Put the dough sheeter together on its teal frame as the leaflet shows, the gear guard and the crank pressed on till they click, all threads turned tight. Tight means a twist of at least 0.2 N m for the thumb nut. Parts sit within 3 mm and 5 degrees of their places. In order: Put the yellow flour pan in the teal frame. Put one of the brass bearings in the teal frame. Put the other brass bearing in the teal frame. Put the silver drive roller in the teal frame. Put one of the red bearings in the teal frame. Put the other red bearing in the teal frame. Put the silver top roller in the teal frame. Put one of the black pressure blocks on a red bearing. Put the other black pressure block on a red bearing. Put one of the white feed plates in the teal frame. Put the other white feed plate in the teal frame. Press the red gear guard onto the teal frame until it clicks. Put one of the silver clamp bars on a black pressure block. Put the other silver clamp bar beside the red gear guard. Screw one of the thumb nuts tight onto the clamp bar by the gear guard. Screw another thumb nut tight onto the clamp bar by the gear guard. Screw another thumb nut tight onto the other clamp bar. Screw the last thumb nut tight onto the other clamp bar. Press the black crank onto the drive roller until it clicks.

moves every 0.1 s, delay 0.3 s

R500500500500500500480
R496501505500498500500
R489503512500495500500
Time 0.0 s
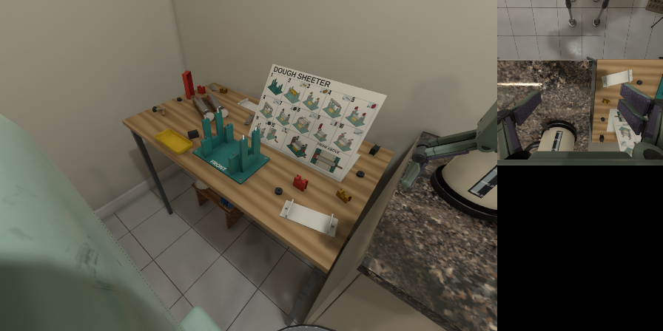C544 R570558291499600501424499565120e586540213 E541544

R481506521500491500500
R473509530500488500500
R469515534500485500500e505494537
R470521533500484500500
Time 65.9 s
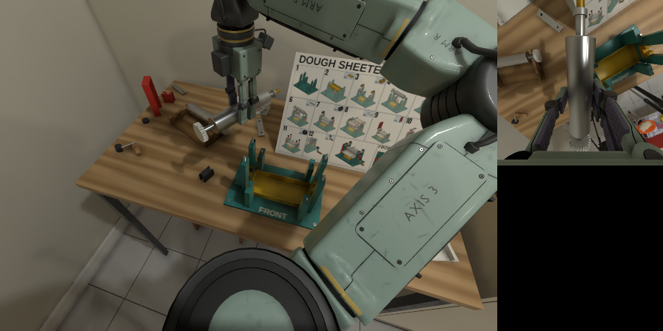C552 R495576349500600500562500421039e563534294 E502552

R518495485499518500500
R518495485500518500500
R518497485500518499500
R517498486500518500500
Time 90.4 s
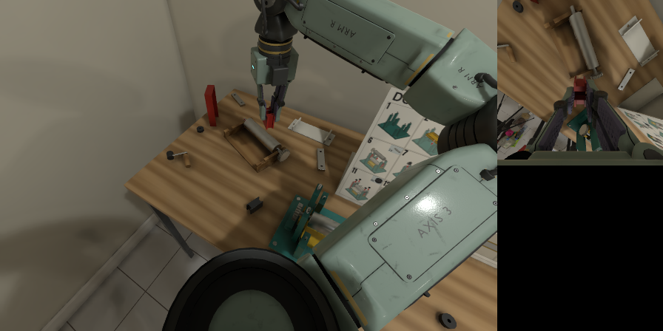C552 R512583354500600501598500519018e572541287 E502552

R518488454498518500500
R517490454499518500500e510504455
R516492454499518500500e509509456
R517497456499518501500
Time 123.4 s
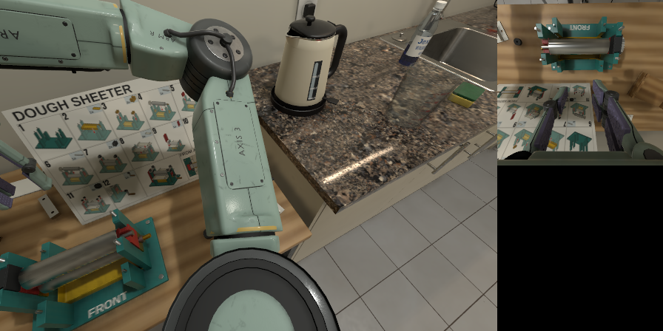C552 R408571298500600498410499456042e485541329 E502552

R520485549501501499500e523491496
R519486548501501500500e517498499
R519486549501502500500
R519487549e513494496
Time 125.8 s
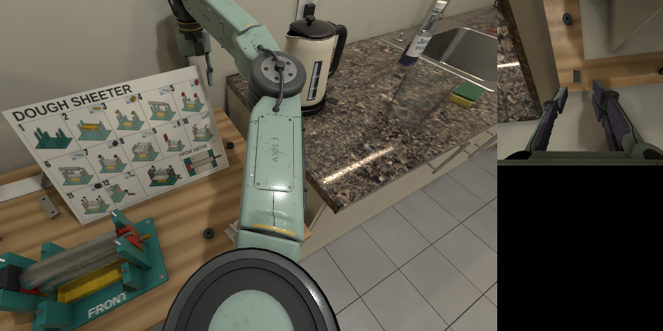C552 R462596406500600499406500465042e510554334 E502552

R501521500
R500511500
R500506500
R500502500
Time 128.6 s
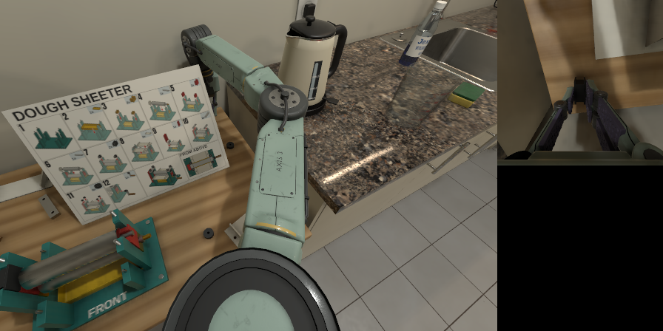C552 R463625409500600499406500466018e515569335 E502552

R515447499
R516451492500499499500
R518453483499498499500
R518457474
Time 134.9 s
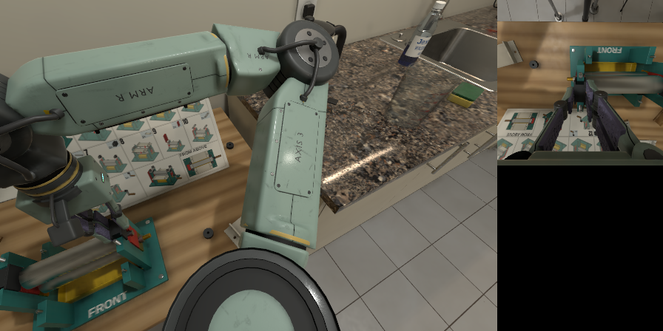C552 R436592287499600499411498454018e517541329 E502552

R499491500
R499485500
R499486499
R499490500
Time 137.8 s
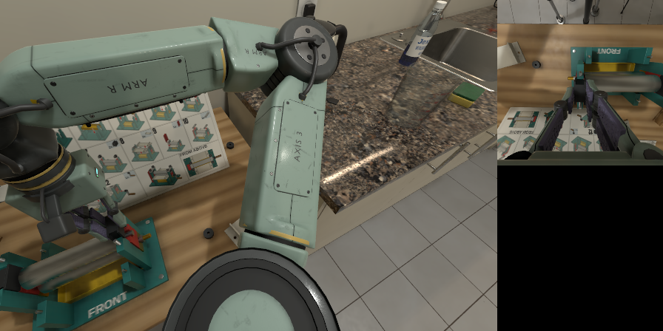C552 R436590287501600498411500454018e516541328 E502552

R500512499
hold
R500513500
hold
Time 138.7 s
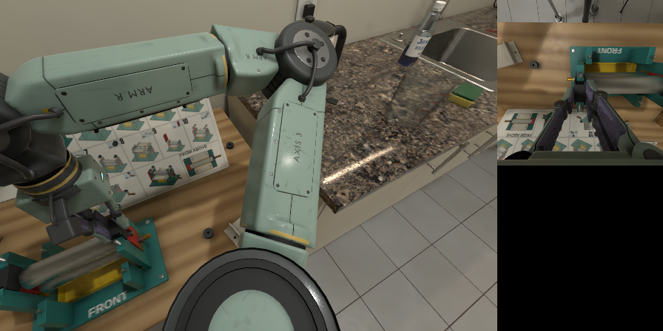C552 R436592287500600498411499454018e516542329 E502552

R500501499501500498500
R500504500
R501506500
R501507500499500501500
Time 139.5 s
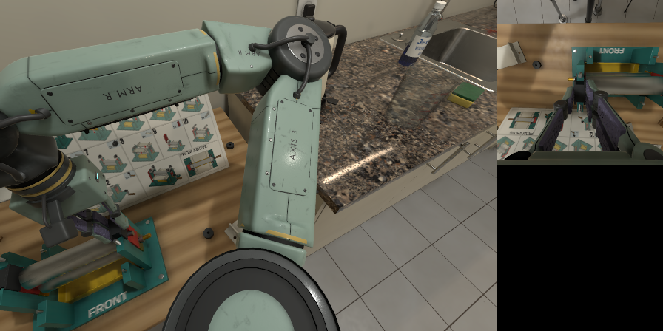C552 R436592287503600499411502454018e514540328 E502552

R500497499501500497500e493490496
R500497500501500497500
R501498500
R501501500500500499500
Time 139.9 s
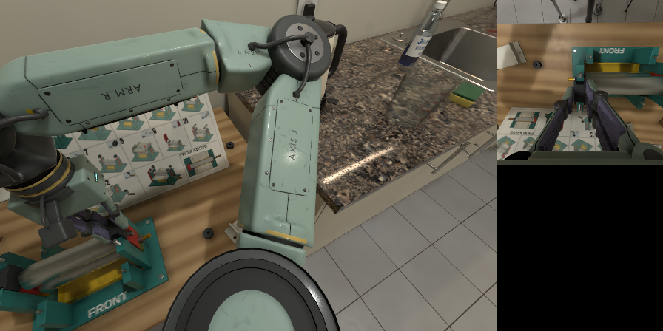C552 R436592286504600500411504454018e514540328 E502552

R501504500
R501506500500500500500
R501505500500500501500
R501503500
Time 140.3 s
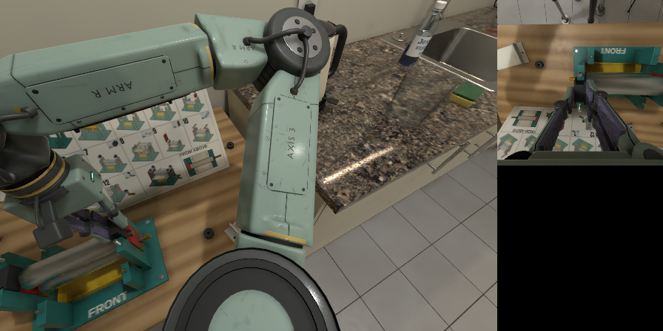C552 R436592286506600500411506454018e512538327 E502552

hold
hold
R501502500499500501500
R501504500498500502500
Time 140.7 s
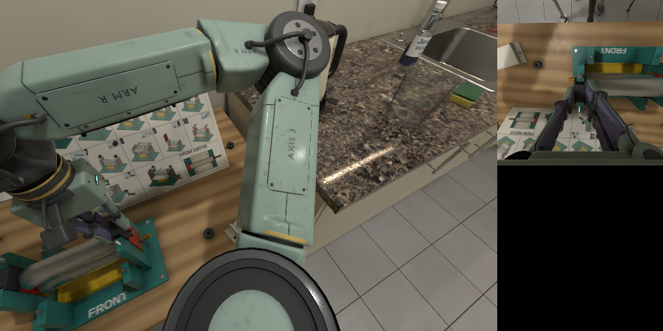C552 R436593286505600500411505454018e513539328 E502552

R501505500498500502500
R500504500499500501500
hold
hold
hold
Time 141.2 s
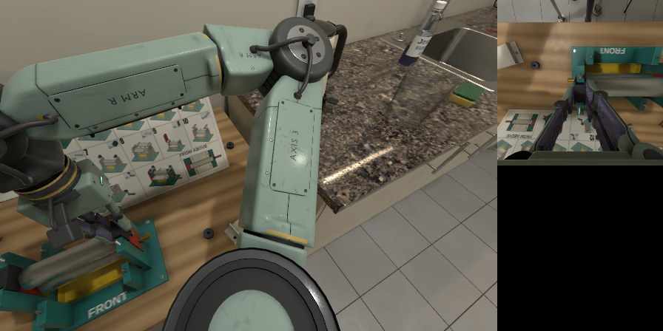C552 R436595287503600499411502454018e515541328 E502552

R500501500500500500510
hold
hold
hold
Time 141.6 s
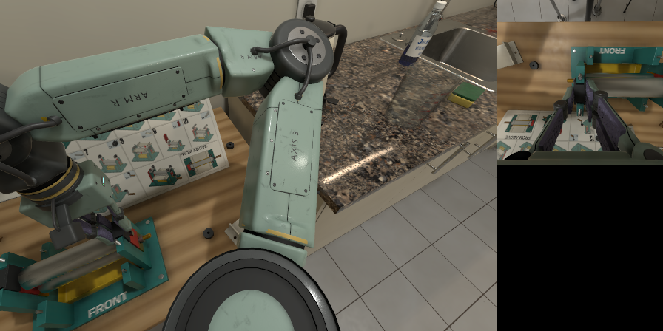C552 R436595287502600498411501454018e515541329 E502552

R501494500
R502483501
R511476506500498501500
R526474513500496501500
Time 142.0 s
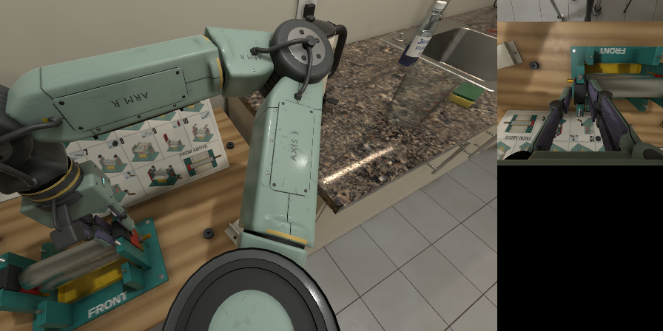C552 R436595287502600498411501454029e515541329 E502552

R538482519500495501500
R545495523500494500500e552523490
R548506524500494500497e562515477
R547511523500495500500e564503464
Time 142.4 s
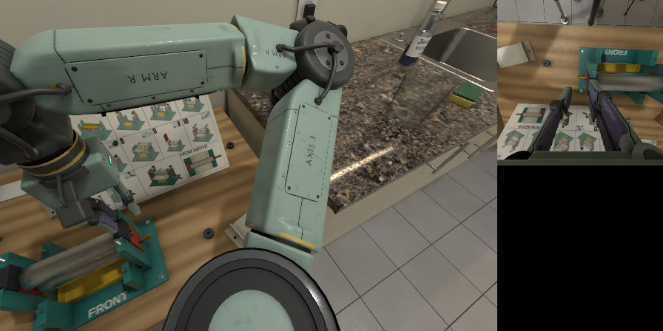C552 R444585290501600499413500451028e522541327 E502552

R547513522500496499500e559504460
R547515523500496499500e554505455
R546517523500496499500e549503451
R547518522500496499500e543503449
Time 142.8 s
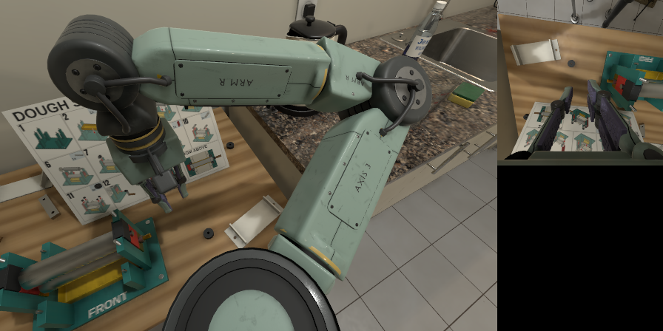C552 R465588301500600499417499444026e548548317 E502552

R545518521500496500500e536511454
R545520520501496500500e530523461
R544524517501497500500e526532465
R542529514500497500500e522536467
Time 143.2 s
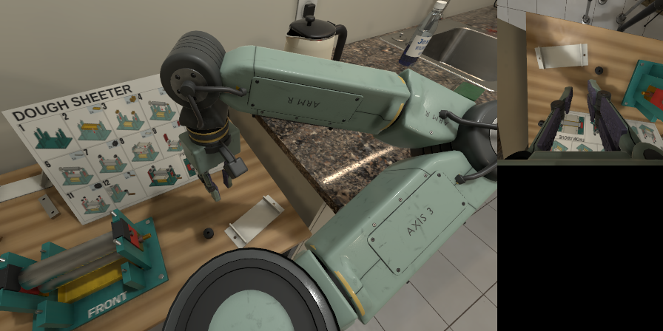C552 R486595311500600498421499439025e570551296 E502552

R537531511500497499500e517533471
R529531508501498499500e511528476
R518526505e507520483
R509518502
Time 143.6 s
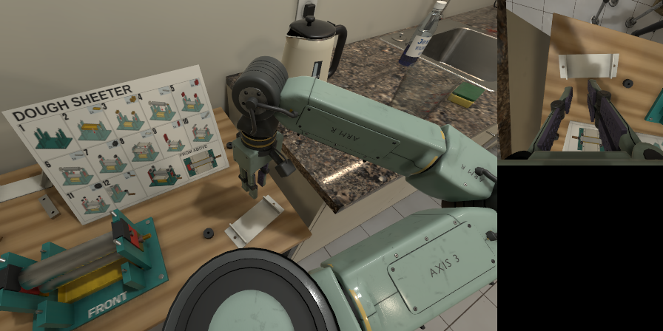C552 R505607317499600498424498435025e582564279 E502552

R503510501
R500506500500499500500
R500503500
hold
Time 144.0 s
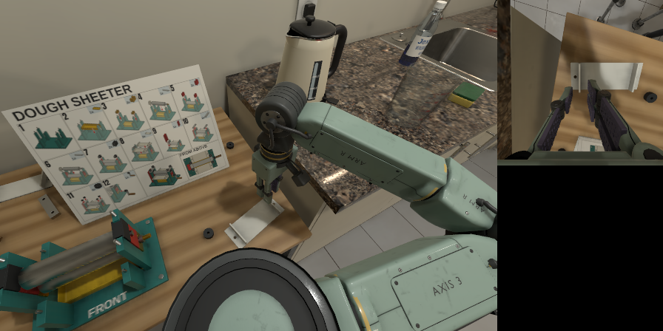C552 R512616319499600499425499434025e586573271 E502552

hold
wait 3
R500508501
R500516501
R500519500
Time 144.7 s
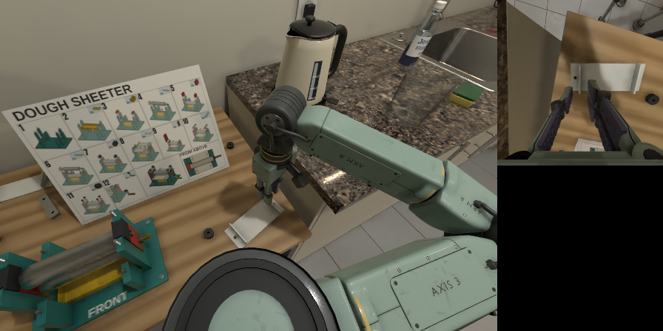C552 R512617319499600499426499433025e586574271 E502552

R500519500
R500515501
R500511501501501500474
R500506500
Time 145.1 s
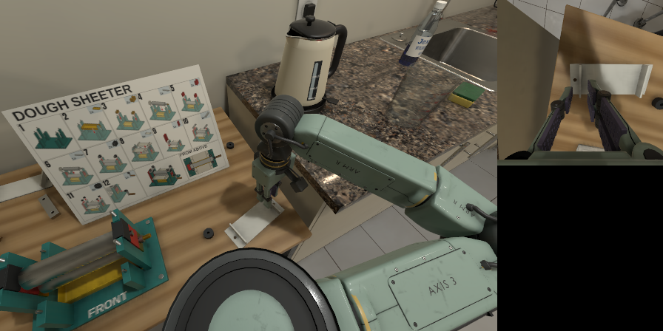C552 R512623319499600499426499433025e586578270 E502552

R500504499500500500500
hold
hold
hold
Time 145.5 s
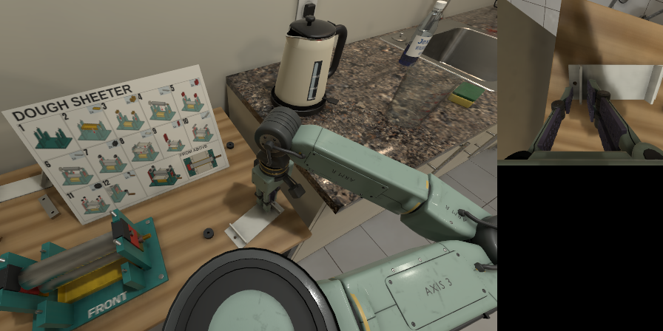C552 R512628320499600500425499434022e586580269 E502552

hold
hold
hold
R500495500
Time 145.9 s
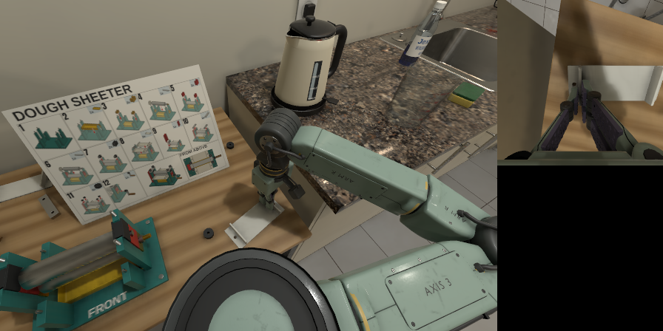C552 R512629320499600499425499433003e586581269 E502552

R500490500
R500488500
R500490500500504500500
R500494500500523500500
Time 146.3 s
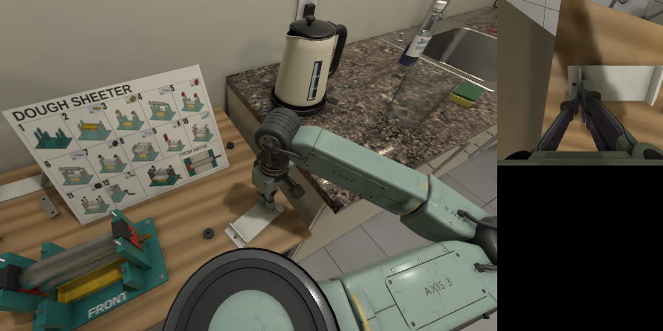C552 R512628320499600499425499433003e586580269 E502552

R500498500500544500500
R500500500500552500500
R500500500499553500500
R500500500499555500500
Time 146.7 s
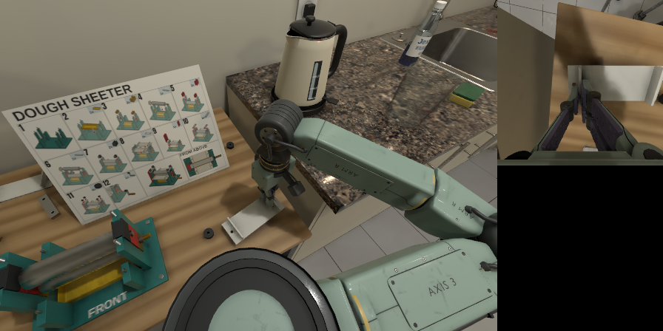C552 R512624320499600500416499446003e586577270 E502552

R499499500500551500500
R494492501500535499500
R488484501500518500500
R480476501500514500500
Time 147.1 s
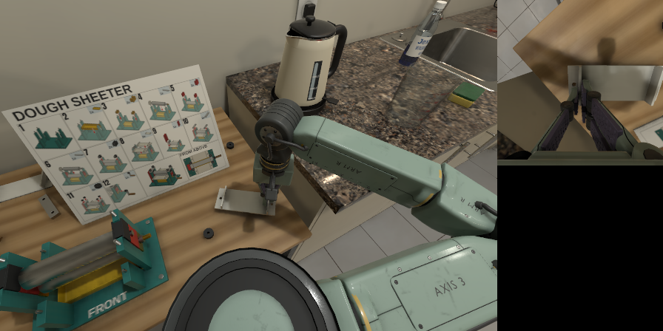C552 R512624320499600499403499524003e586572269 E502552

R475470501500516500500
R472469497500517500500
R470470493500518501500
R470474489500518501500
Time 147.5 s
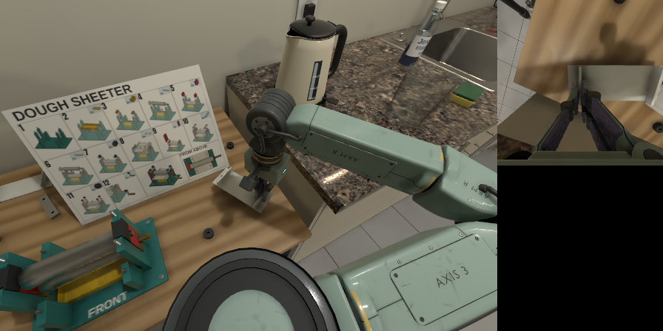C552 R506617320499600499420500560003e584564274 E502552

R469475487500519500500
R469477484499519500500
R469478483499518501500e480479519
R468478482500518501500e479488525
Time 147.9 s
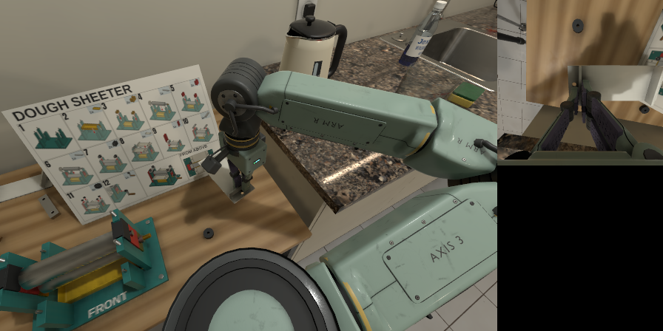C552 R494604317499600500439500579003e577551284 E502552

R468479481500519501500e475492528
R468480480500519500500e473492529
R468481479500518500500e469496533
R468483478499518500500e467493530
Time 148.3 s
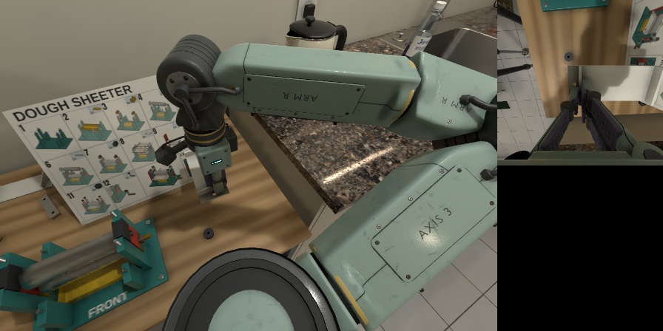C552 R480594310499600500463500593003e568541293 E502552

R468485478499518501500e465492527
R469486477500519501500e463492525
R469487476500519501500e460491522
R468488476500519500500e457490520
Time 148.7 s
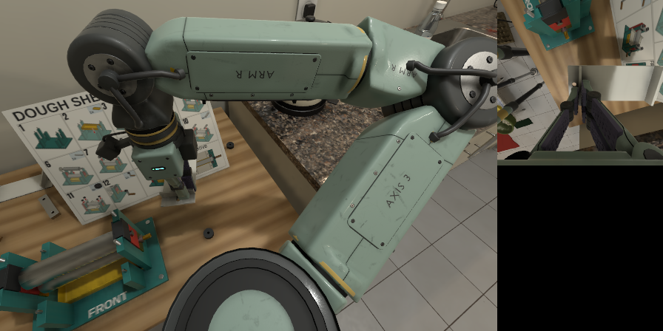C552 R465585300500600499491501600003e555536306 E502552

R468489475500518500500e455491518
R468491473500518501500e453494517
R469493473500519501500e450498517
R469495473500519501500e446502516
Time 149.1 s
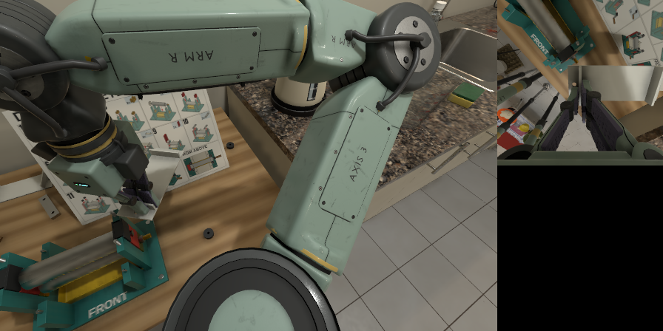C552 R451580290500600499520501598003e537532316 E502552

R469497472500518501500e445503511
R469498471500518501500e446501505
R469498471500519501500e448499501
R471500473500518501500e451500498
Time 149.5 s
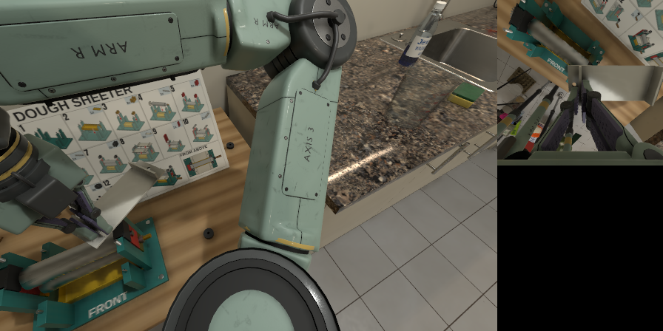C552 R437576278500600500546501589003e514530323 E502552

R471502473499518501500e453503496
R472508475499519501500e454509496
R476514478500518501500e457513496
R482521484500515501500e464521500
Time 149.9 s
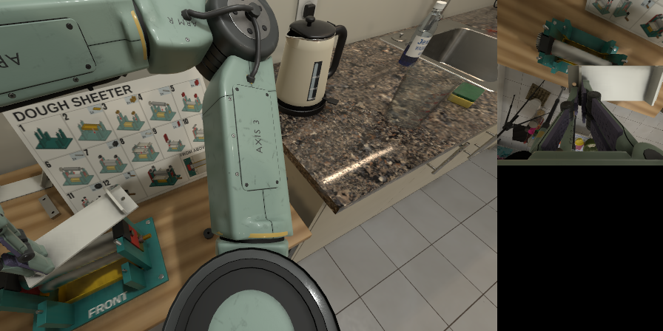C552 R424576265500600500569500573003e491530324 E502552

R488526488500512501500e470527503
R494521494500507500500e483520503
R498514498
R500508500
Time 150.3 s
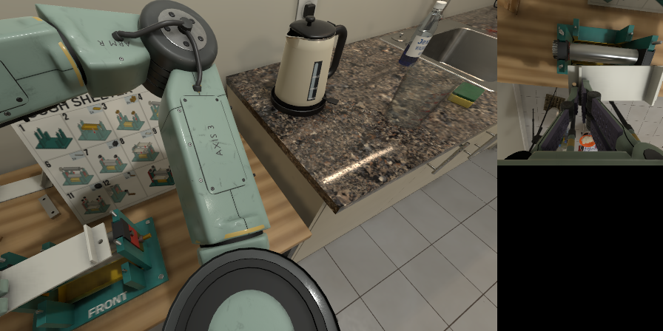C552 R413582256499600499586501552003e472536323 E502552

R500504501
hold
hold
R500500499
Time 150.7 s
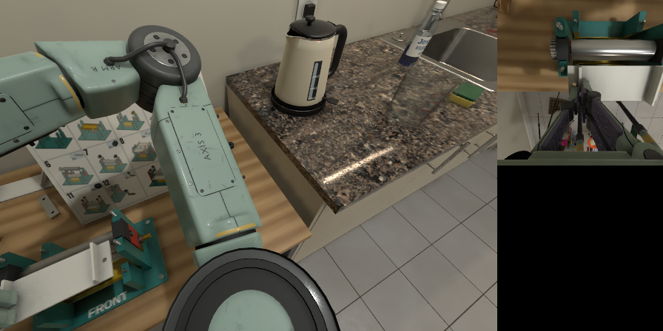C552 R411589254499600500589501546003e467541324 E502552

hold
R500500500
hold
hold
R501508500500501500500
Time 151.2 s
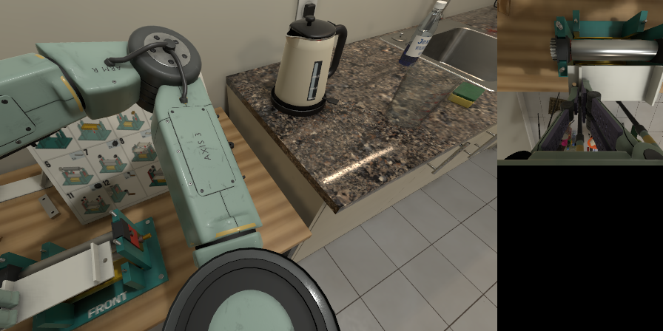C552 R411589254499600499589501546003e467541324 E502552

R501516500
R501522500
R500524500
R500523500e498511504
R500519500e497511503
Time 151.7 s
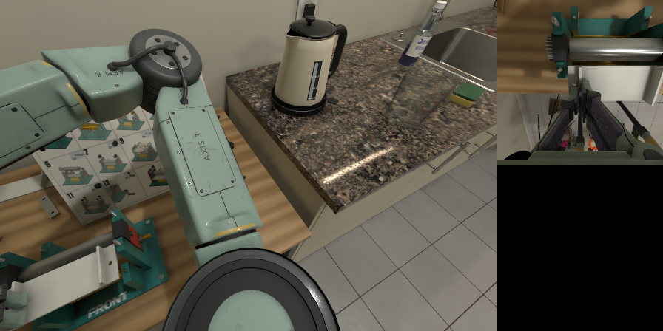C552 R411594254499600500589501546003e467543325 E502552

R500515500
R500510500
R500508500
R500507500
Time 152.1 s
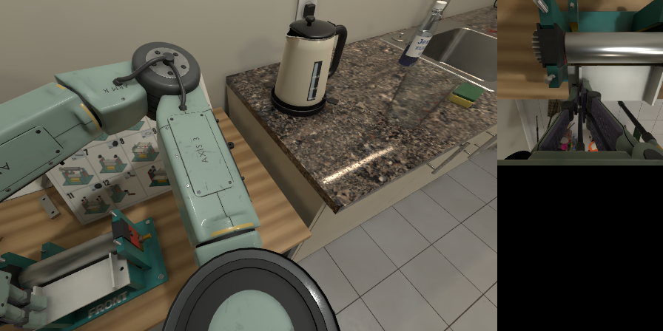C552 R411604254499600499589501546003e466547326 E502552

R500504500
hold
hold
R500501500500500500510
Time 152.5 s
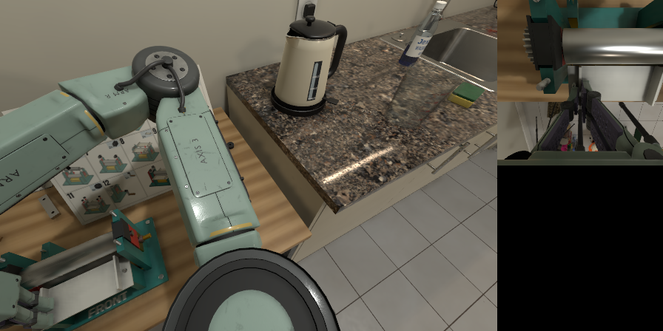C552 R411607254499600500589501546003e466549326 E502552

R500501500500500500507
hold
hold
R501495501
R501484501
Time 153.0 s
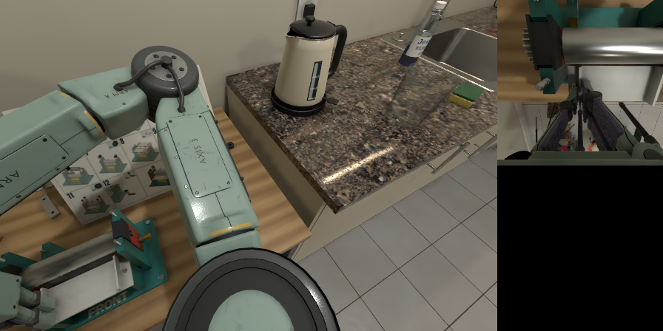C552 R411607254499600500589501546009e466549326 E502552

R506472506500502500500
R514464514500503500500
R520462524500505500513e534492508
R522468533500506500500e540499511
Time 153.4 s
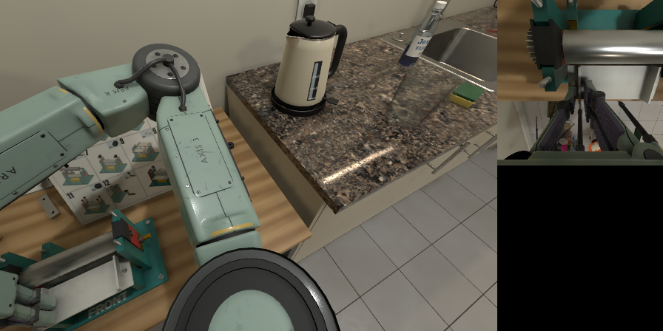C552 R412604254499600500589501546013e466547326 E502552

R522474539500507499500e544503511
R522477544500507499500e545505509
R522482545500507499500e545505506
R522487547500507499500e552496500
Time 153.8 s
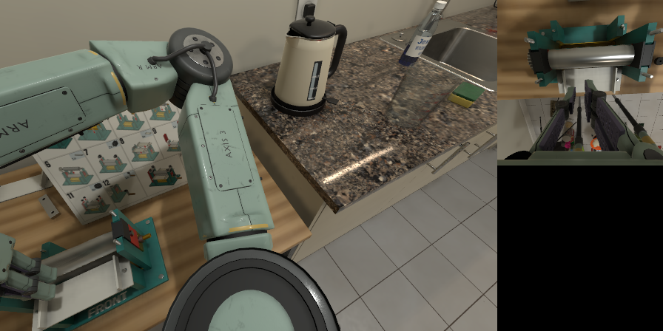C552 R419589264498600500592502539018e480544329 E502552

R522493549500507499500e553495496
R522499548501506499500e551495492
R522506548501506499500e546503493
R521512547500506500500e543504491
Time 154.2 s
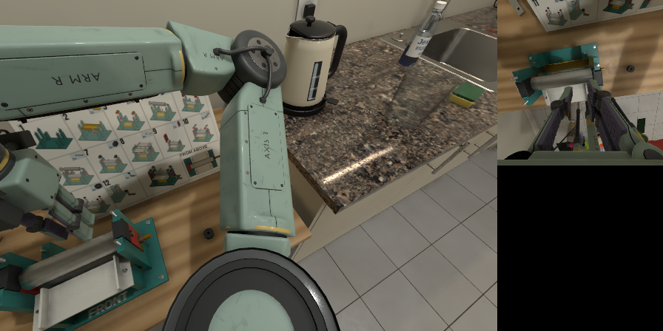C552 R429581284499600499596502529026e502545332 E502552

R521518545500505500500e540503489
R521523543501505499500
R520527540501505500500
R519531537501504500500e527508491
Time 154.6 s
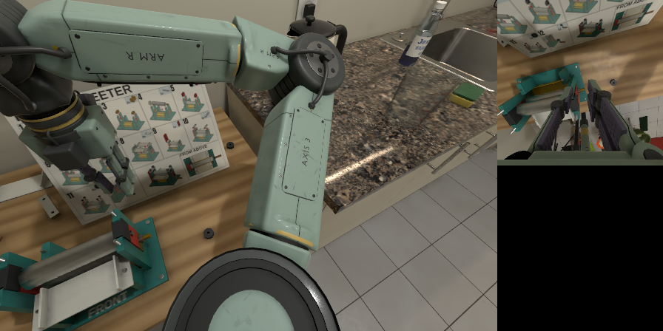C552 R439582305499600499598501520026e523546328 E502552

R515531530501503500500e521503491
R509525518501502500500e512507496
R504518509e506507499
hold
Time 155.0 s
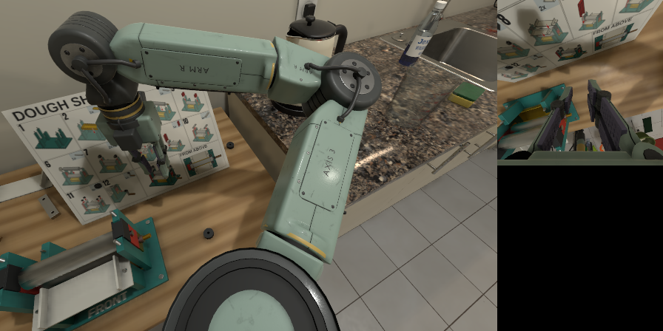C552 R448594322499600499599501513026e537550324 E502552

R500501500
hold
hold
B500501503
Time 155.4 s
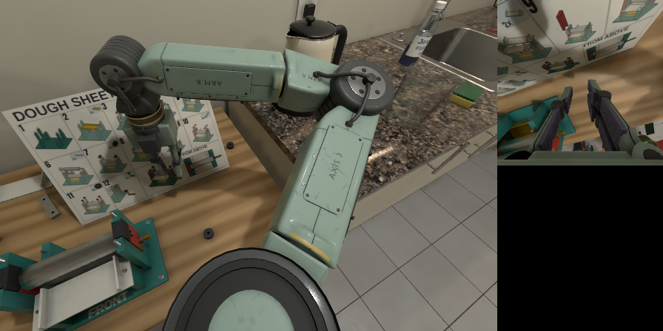C552 R451602328499600499599501511026e540553323 E502552

B500502510
B499505521
B499507532
B498510542
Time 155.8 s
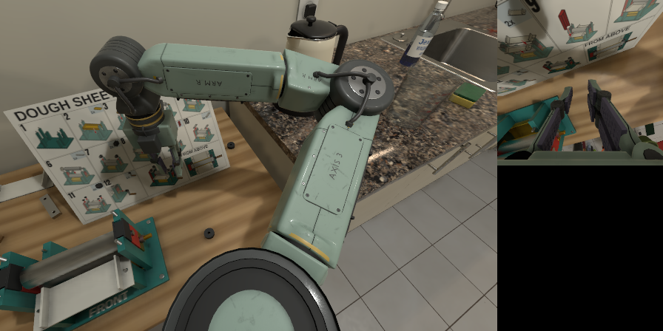C552 R451602328499600500599501511026e541553323 E502552

B498512551
B497513558
B497514565
B497516571
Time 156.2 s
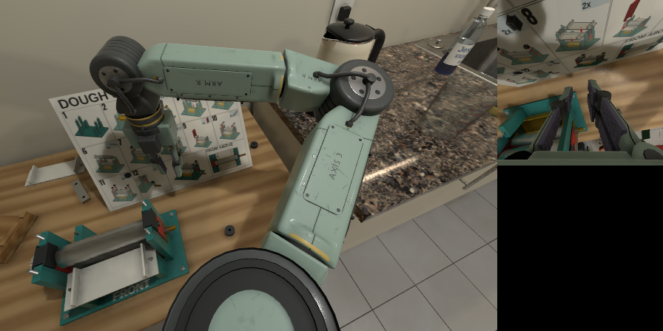C552 R451602328499600500599501511026e544553322 E502552

B497517574
B496517575
B496517573
B496517573
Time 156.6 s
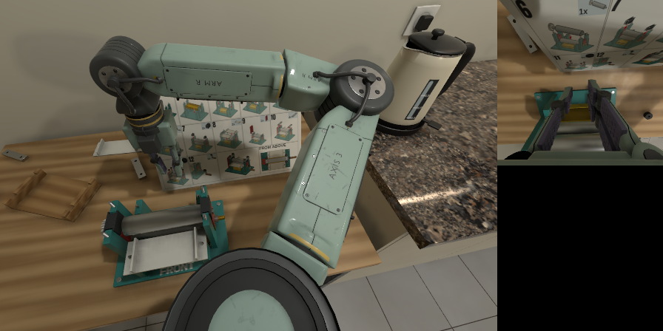C552 R451602328499600500599501511026e545553322 E502552

B497515569
B497514564
B498513559
B498511550
